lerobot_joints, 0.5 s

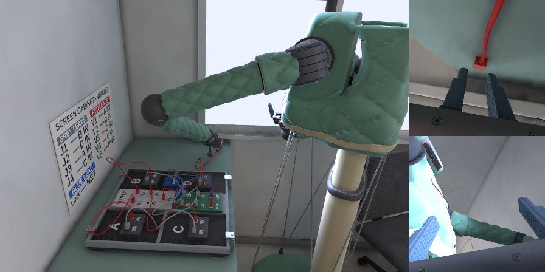R joints -45 29 -11 131 -8 76 58, 244 -190 1178, 20 47 86, 98 -15 -14, 110. L joints 71 27 -121 106 31 -12 -148, 567 -119 895, 6 -75 -66, 100 9 -1, 26. Torso joints 932. Base. Camera -108 1272 1664, 44 -80 -41, -88 -48 1
{"right_j1.pos": -44.8, "right_j2.pos": 28.7, "right_j3.pos": -10.9, "right_j4.pos": 131.1, "right_j5.pos": -8.3, "right_j6.pos": 76.3, "right_j7.pos": 57.8, "right_grip.pos": 100, "left_j1.pos": 71.4, "left_j2.pos": 27.0, "left_j3.pos": -121.0, "left_j4.pos": 106.0, "left_j5.pos": 31.1, "left_j6.pos": -11.7, "left_j7.pos": -147.6, "left_grip.pos": 24, "t1.pos": 931.9, "forward.pos": 0.0, "left.pos": 0.0, "turn_left.pos": 0.0}

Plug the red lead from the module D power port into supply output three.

{"right_j1.pos": -44.8, "right_j2.pos": 28.7, "right_j3.pos": -10.8, "right_j4.pos": 131.0, "right_j5.pos": -8.2, "right_j6.pos": 76.3, "right_j7.pos": 57.9, "right_grip.pos": 100, "left_j1.pos": 69.9, "left_j2.pos": 26.5, "left_j3.pos": -120.5, "left_j4.pos": 104.3, "left_j5.pos": 30.1, "left_j6.pos": -11.5, "left_j7.pos": -147.5, "left_grip.pos": 24, "t1.pos": 931.7, "forward.pos": 0.0, "left.pos": 0.0, "turn_left.pos": 0.0}
